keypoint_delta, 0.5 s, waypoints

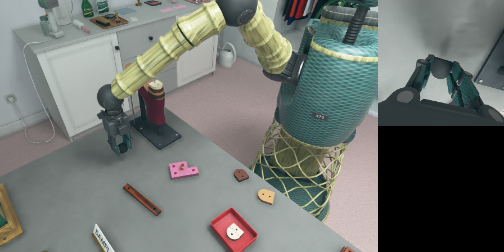R -257 715 706, -1 100 0, 74 0 67, 41. Camera 804, 1 65 76, 100 -1 0

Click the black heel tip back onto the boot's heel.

R532305538530501527472500474
